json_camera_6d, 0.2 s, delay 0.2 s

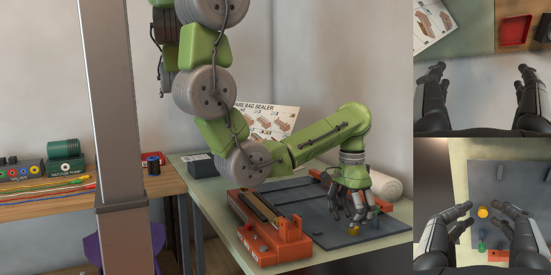R 365 205 892, 6 97 22, -36 -18 91, 32, tips 18 -24 146, 18 24 147, -18 24 146, -18 -24 146. L -138 -211 1637, 3 89 46, -99 10 -13, 126, tips 18 74 147, 18 -74 147, -18 -74 147, -18 74 147. Base. Camera 472, -6 -97 -22
{"right": {"position": [0.365, 0.205, 0.892], "rotation": [-0.929, 0.132, -0.345, -0.365, -0.183, 0.913], "gripper": 0.032, "thumb": [0.018, -0.024, 0.146], "index": [0.018, 0.024, 0.147], "middle": [-0.018, 0.024, 0.146], "ring": [-0.018, -0.024, 0.146]}, "left": {"position": [-0.138, -0.211, 1.637], "rotation": [0.159, 0.451, -0.879, -0.987, 0.099, -0.127], "gripper": 0.126, "thumb": [0.018, 0.074, 0.147], "index": [0.018, -0.074, 0.147], "middle": [-0.018, -0.074, 0.147], "ring": [-0.018, 0.074, 0.147]}, "base": [0.000, 0.000, 0.000]}

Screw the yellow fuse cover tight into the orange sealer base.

{"right": {"position": [0.364, 0.210, 0.893], "rotation": [-0.929, 0.133, -0.345, -0.365, -0.183, 0.913], "gripper": 0.032, "thumb": [0.018, -0.024, 0.146], "index": [0.018, 0.024, 0.147], "middle": [-0.018, 0.024, 0.146], "ring": [-0.018, -0.024, 0.146]}, "left": {"position": [-0.138, -0.211, 1.637], "rotation": [0.159, 0.451, -0.878, -0.987, 0.100, -0.127], "gripper": 0.126, "thumb": [0.018, 0.074, 0.147], "index": [0.018, -0.074, 0.147], "middle": [-0.018, -0.074, 0.147], "ring": [-0.018, 0.074, 0.147]}, "base": [0.000, 0.000, 0.000]}
